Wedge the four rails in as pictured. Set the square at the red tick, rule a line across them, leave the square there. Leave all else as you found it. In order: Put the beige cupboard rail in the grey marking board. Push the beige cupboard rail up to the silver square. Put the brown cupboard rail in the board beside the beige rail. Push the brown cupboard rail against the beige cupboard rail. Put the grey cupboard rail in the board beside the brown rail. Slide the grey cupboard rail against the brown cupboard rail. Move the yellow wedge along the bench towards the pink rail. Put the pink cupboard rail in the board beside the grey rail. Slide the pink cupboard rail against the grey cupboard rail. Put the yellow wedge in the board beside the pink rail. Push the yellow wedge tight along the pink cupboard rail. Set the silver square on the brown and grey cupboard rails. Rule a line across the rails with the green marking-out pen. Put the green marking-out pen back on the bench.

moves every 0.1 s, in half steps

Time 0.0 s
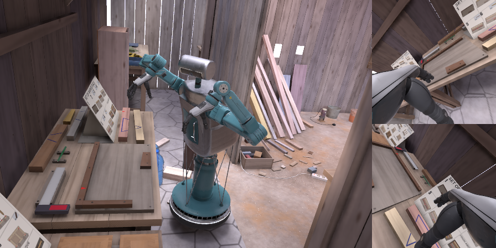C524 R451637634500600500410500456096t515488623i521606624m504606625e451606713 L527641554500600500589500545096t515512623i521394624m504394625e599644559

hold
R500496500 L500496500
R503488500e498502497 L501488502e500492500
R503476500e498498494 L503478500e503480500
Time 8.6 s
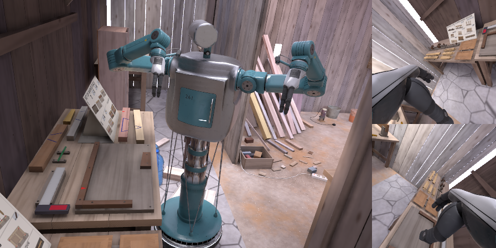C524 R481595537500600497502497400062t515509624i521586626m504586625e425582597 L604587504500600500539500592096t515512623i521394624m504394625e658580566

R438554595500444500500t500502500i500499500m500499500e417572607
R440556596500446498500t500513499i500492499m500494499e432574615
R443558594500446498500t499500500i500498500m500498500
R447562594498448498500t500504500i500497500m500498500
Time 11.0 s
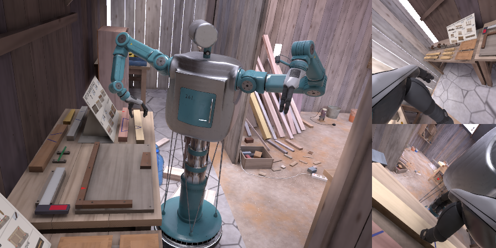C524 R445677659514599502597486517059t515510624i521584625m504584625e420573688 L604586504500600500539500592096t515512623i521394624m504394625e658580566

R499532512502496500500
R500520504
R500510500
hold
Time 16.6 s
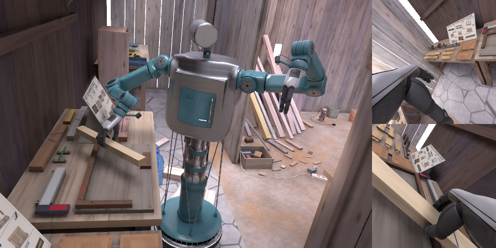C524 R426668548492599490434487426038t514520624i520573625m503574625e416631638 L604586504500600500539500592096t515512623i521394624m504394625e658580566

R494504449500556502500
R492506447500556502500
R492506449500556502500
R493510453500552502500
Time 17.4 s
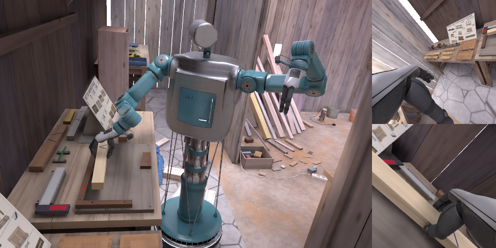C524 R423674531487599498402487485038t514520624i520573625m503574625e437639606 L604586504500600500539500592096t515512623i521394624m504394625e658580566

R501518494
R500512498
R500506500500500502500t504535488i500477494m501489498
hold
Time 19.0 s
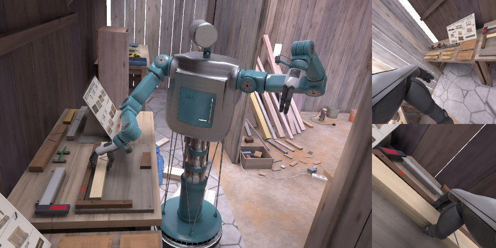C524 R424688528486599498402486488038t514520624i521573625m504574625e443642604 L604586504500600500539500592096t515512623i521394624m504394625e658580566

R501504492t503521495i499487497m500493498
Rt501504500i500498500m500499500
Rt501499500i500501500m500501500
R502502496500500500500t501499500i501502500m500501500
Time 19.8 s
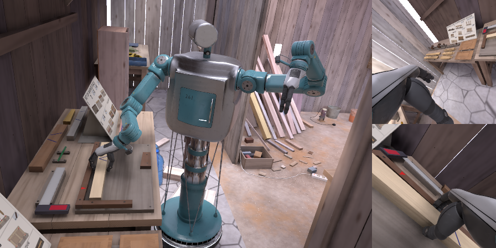C524 R424688527486599498402486488046t514516624i521577626m504578626e444641603 L604586504500600500539500592096t515512623i521394624m504394625e658580566

Rt501498500i500502500m500502500
Ri500499500m500502500
R498500502500500502500t501501500
R500498502499500508500i500499500
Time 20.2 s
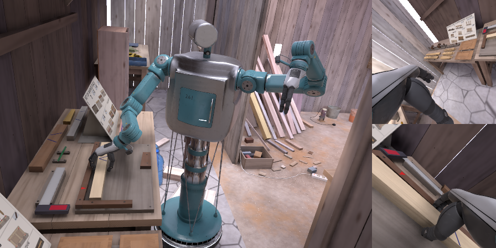C524 R424688527485599498402485489049t515515624i521578626m504579625e444641603 L604586504500600500539500592096t515512623i521394624m504394625e658580566

R504496502498500518500m501502500
R510496501497500528500e508502497
R510494503496500534500m500499500
R510492503496500538500m500498500
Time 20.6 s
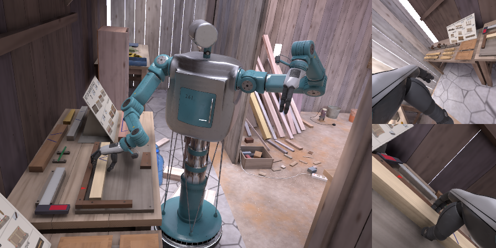C524 R424686528464593495407464489050t515515624i521579626m504580626e445642603 L604586504500600500539500592096t515512623i521394624m504394625e658580566

R506494503496500534500
R498496500497500526500
R486498496498500516500
R476498495
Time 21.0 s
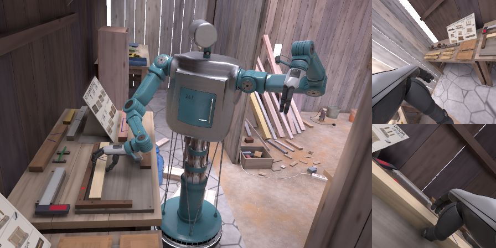C524 R423685527449586494415449490050t515514624i521579626m504579626e448643602 L604586504500600500539500592096t515512623i521394624m504394625e658580566

R470500495500500502500
R476500495t501502500
R484500496t501503500
hold
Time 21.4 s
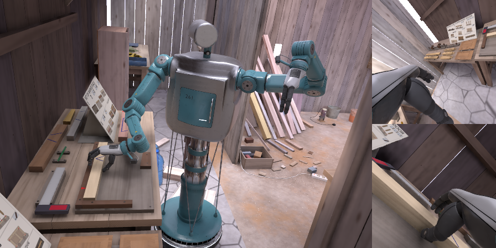C524 R419685526449586494415449490052t514511624i521579626m504579626e447642602 L604586504500600500539500592096t515512623i521394624m504394625e658580566

Rt501506500
R494502499t501507500
hold
Rt502508500
R498498502t502509500
R502492502500502496500t502510500
R504482502501502488500
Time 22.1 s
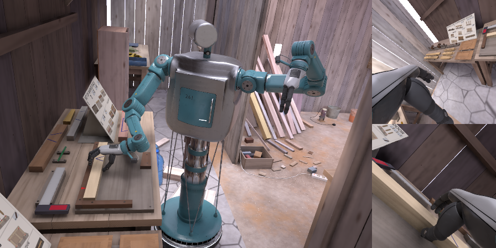C524 R420685527450587494414450490050t515514625i521579626m504579626e447642602 L604586504500600500539500592096t515512623i521394624m504394625e658580566

R501468508502502480500t502509499
R495460526505506470500t501507499
R482456546506512464500
R470458567506516462500t499498500e447486540
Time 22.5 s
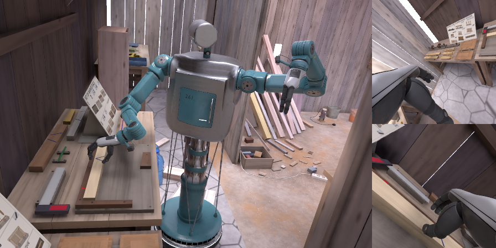C524 R419677532468595498405468493042t516522624i521579626m504579626e440640606 L604586504500600500539500592096t515512623i521394624m504394625e658580566

R465464576508518467500t499494501e448486544
R470474565507516477500e461492538
R478484548504512484500t499496500e466488528
R484486536502510486500e439442523
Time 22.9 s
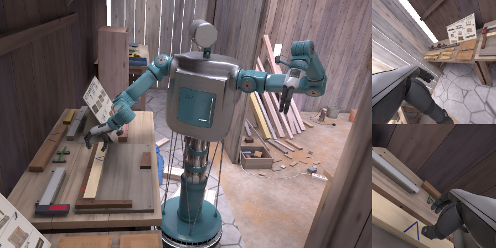C524 R413672546486599504401486503047t515516625i521579626m504579626e431638614 L604587504500600500539500592096t515512623i521394624m504394625e658580566

R483490538503510488500e431424520
R481494538505510491500e455450521
R489496523e480480514
hold
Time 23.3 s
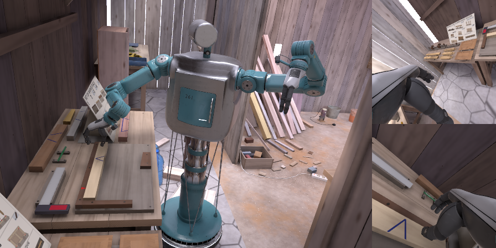C524 R410670552493600507401492508048t515516624i521579626m504579626e421627618 L604586504500600500539500592096t515512623i521394624m504394625e658580566

R500500502500500498500
R500500500
hold
R500494500e510506501 L500492500e502488504
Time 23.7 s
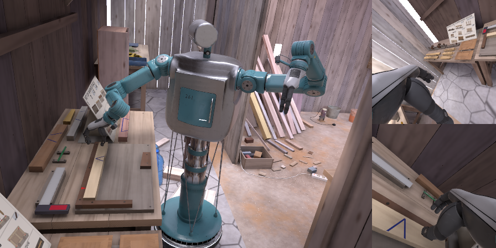C524 R411670553494600507401493508048t515516624i521579626m504579626e421627618 L604586504500600500539500592096t515512623i521394624m504394625e658580566

R500478500e514496502 L500478502e503466510
R500460500e514478502 L502460504e504444517
R500450500e514468502 L502450502e504432521
R500452500e514468502 L500450500e502428520
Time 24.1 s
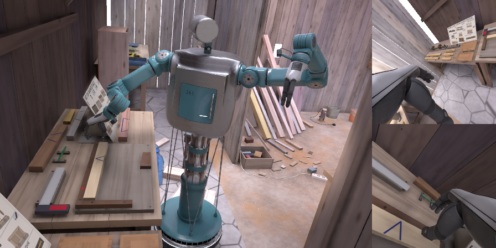C524 R411662553494600507401493508048t515516624i521579626m504579626e423623618 L604579505500600500539500592096t515512623i521394624m504394625e658569569

R500460500e514472502 L498460498e502434518
R500476500e514476502 L498474496e504448517
Le503468512
L500500500
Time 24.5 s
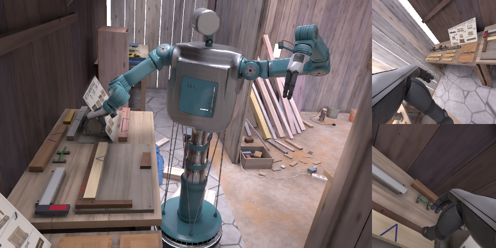C524 R410656553494600507401494508048t515516624i521579626m504579626e426618619 L604573504500600500539500592096t515512623i521394624m504394625e659557572

hold
hold
hold
B499499501
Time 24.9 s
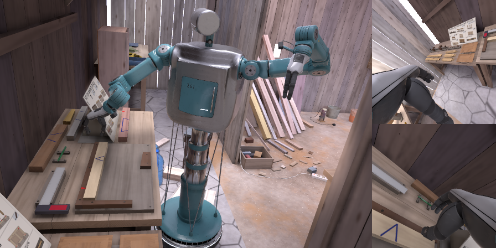C524 R411656553494600507401493508048t515516624i521579626m504579626e426619619 L604573504500600500539500592096t515512623i521394624m504394625e659558573

B499496509
B498490523
B497484538
B495478549
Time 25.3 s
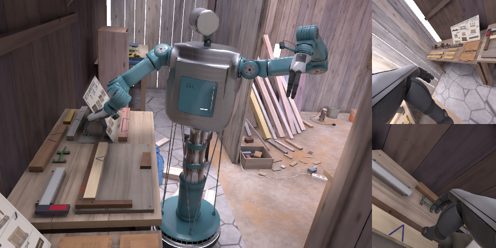C524 R413656546493600506400493502048t515516624i521579626m504579626e424619613 L609573511500600500532500595096t515512623i521394624m504394625e659558583

B495474559
B495471566
B495469569
B494469570
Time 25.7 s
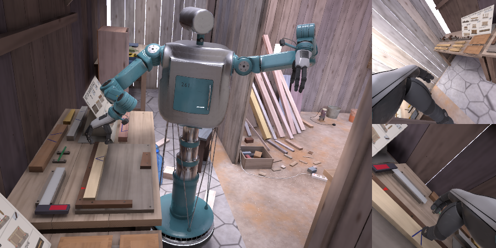C524 R422656529492600505402493482048t515516624i521579626m504579626e419619597 L621573534500600500513500599096t515512623i521394624m504394625e656558614

B494470568
B495472563
B496476555
B497481545
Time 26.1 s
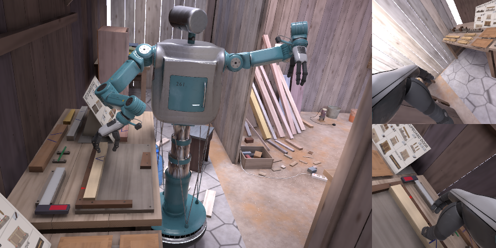C524 R434656515491600503407493463048t515516624i521579626m504579626e418619581 L629573558500600500493500600096t515512623i521394624m504394625e647558644

B497486532
B498492518
hold
hold
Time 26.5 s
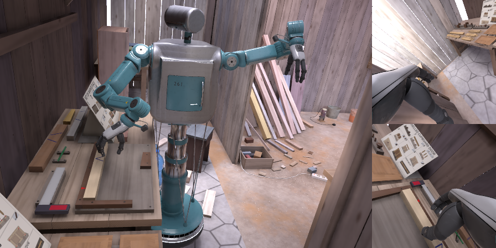C524 R439656510491600503410493457048t515516624i521579626m504579626e419619575 L630573567500600500487500599096t515512623i521394624m504394625e643558653

hold
hold
hold
R491502506500502500500t500495500i500504500m500504500e489494502
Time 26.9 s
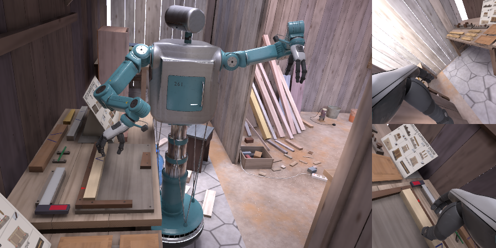C524 R439656510491600503410493457048t515516624i521579626m504579626e419619575 L630573566500600500487500599096t515512623i521394624m504394625e643557653

R481504516502506501500t500490500i500510500m500509500e476486505
R463508530503512500500t500488500i500512500m500512500e459476511
R446514545504516501500e446470519
R425518559506522499500e435472533
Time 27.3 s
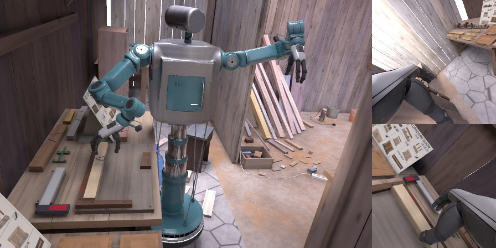C524 R431658516491599505407493464070t515505624i521590626m504590626e411614578 L630573566500600500487500599096t515512623i521394624m504394625e643557653

R413520569506524499500m500501500e431478548
R403522575507522498500e429480561
R401520575505520496500e428474569
R399518574504514495500
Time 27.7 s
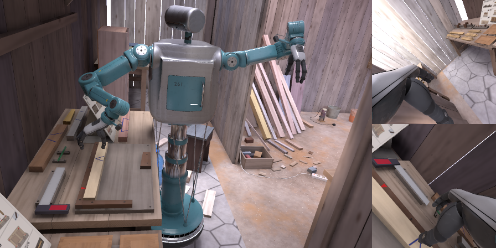C524 R411663532494599510402496480073t515503624i521591626m504591626e395609590 L630573566500600500487500599096t515512623i521394624m504394625e643558653

R397518573505508494500
R396516574503506492500
R397516573502504491500
R397516573502504491500
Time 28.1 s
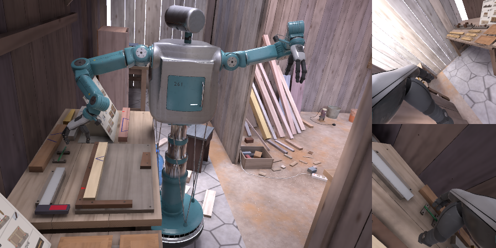C524 R389667548500599512401502484073t515503624i521591626m504591626e381595607 L630573566500600500487500599096t515512623i521394624m504394625e643558653

R397516573502504491500
R396514572502504491500
R396514572502502491500
R397516573500502493500
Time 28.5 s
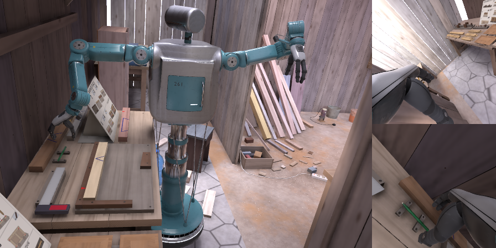C524 R367670563507599513401508487073t515503624i521591626m504591626e377575617 L630573566500600500487500599096t515512623i521394624m504394625e643558653

R401520571500504493500
R415526559500504493500
R431532548501502496500
R453536532
